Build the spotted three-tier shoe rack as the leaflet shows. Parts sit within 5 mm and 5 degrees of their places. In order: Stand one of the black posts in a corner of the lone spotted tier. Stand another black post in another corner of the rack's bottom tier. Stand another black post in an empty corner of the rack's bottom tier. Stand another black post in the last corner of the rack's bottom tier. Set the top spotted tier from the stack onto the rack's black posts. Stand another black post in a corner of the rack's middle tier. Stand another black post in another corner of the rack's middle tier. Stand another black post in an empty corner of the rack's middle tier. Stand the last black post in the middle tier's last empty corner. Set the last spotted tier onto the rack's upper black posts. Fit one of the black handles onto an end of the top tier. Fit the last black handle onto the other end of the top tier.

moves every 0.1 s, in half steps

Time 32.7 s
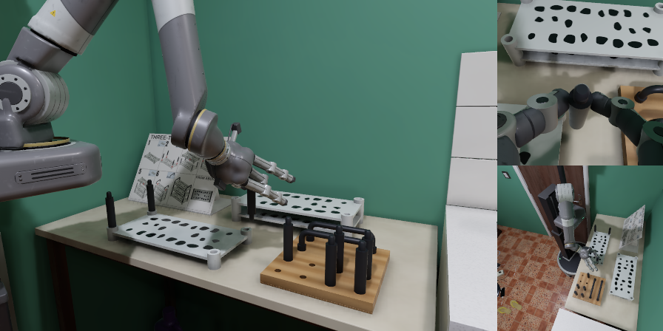C511 R500558465537560571589499454016t500479674i530602674m500518676r470595676e451422427

R478536560500488500500i500501499
R484534539
R491526520500498500500
R495514507500498500500i500498501
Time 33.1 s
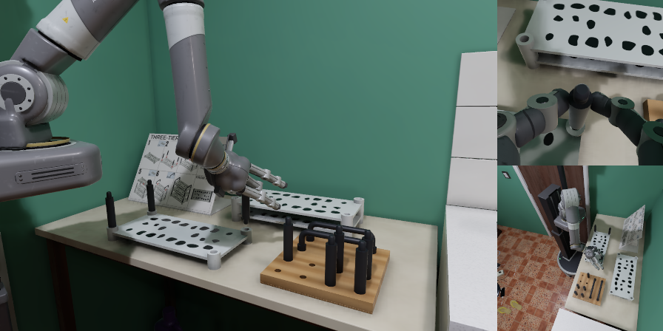C511 R497566474533560573591499459016t500479674i530603673m500518676r470595676e457427432

hold
hold
R499508502e506506496
R499520504498500499500e513514498
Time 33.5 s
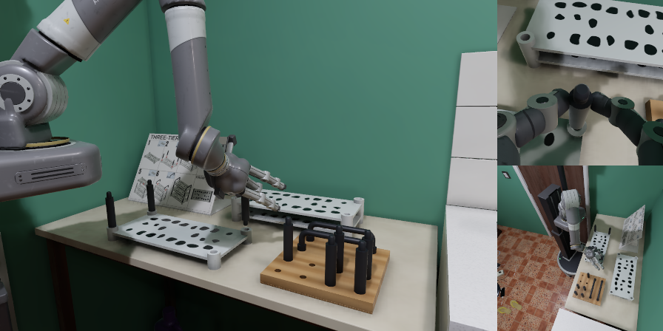C511 R496566475533560573592499460016t500479674i530601674m500518676r470595676e458428432

R499526502
R500526500
R501524498
R501520498t500512495i500499500m500479491
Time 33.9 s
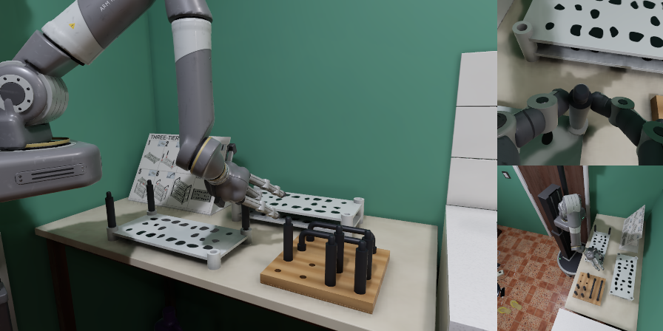C511 R496573475533560573592499460016t500479674i530601674m500518676r470595676e463433433

R500512500t500504499m500493498
R500504500t500499500i500501500m500501500
Rt500498500m500502500
Rt500497500m500503500
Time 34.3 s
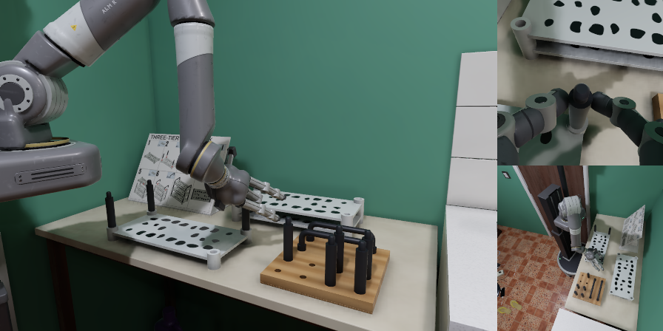C511 R496574475533560573592499460019t500477675i530601674m500520677r470595676e464434433

Rt500496500i500499500m500503500
Rt500494501i500510494m500506501r500514493
Ri500516489m500506501r500520489
R498498499i500517488r500520488
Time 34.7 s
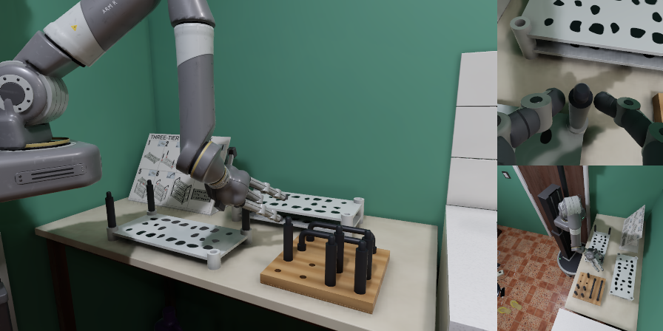C511 R496574475533561573592499460030t500472675i530611668m500526677r470607670e464434433

R496492492r500516489
R493482483r500511492
R494464468499502497500t500499500i500506495m500501500r500507494
R502448458499504497500
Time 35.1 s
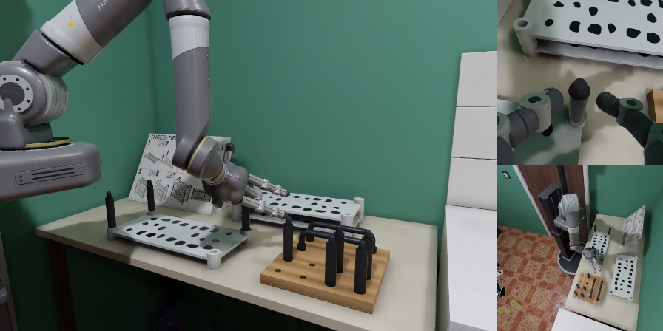C511 R495571472533561572591498460033t500470676i530616664m500527678r470623659e460430430

R518442449499510497500i500505496r500502498
R539444440498516495500i500505496
R548460432497518497500i500505496r500503497
R552480425498522499500i500504496
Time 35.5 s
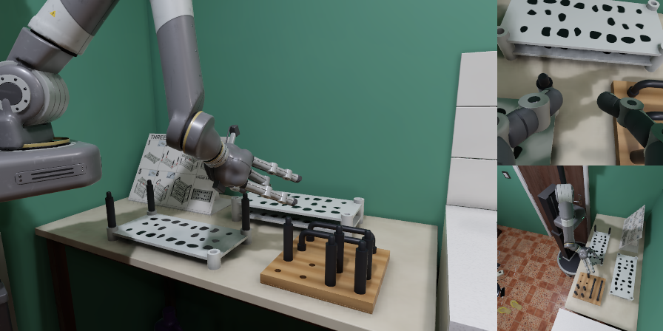C511 R503558458543561567586495450035t500470676i530622660m500528678r470622659e451421425

R552498419499524502500i500503497
R549510418499524502500
R543518416501524503500
R541522415501522504500
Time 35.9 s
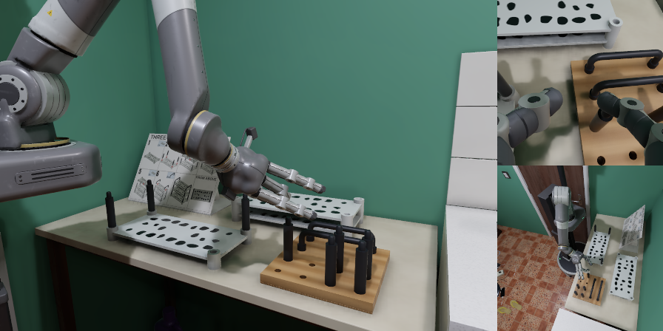C511 R513560439553562558576496435035t500470676i530624657m500528678r470622659e454423420

R540522412501522504500e524522468
R538520412501522504500r500504496
R538518412501522504500
R541516415499522502500
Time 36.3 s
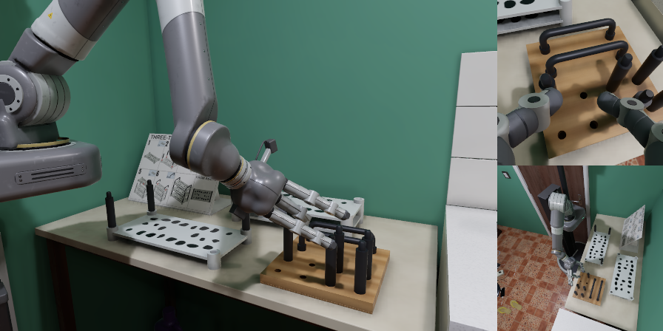C511 R522564419559563550564500423035t500470676i530624657m500528678r470622659e459429413

R542514424499520502500
R541510434499518502500
R532510458498514499500
R521510482498508499500
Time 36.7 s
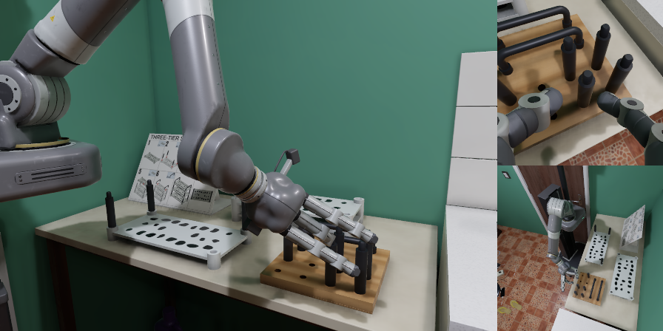C511 R531567404565564542554501416035t500470676i530624657m500528678r470622659e463433410

R510506497
hold
R500500500
hold
R501502503
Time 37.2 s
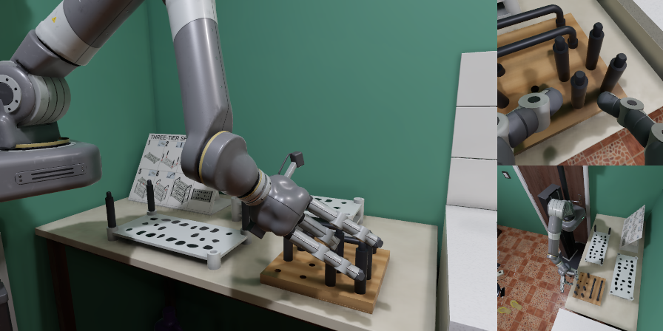C511 R532568404565564540553500415035t500470676i530624657m500528678r470622659e464434410

R507510505
R516518510
R526530516
R531536520t500504500m500497500r500502498
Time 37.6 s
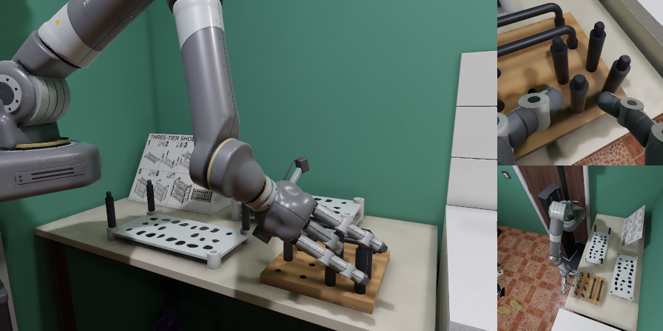C511 R536572406565564541553500415035t500470676i530624657m500528678r470622659e467438411

R526532518t500511500m500489500
R517522511498502499500t500505499i500498501m500493498r500502498
R507510505t500502500i500501500m500499500r500503497
Rt500501500m500496500
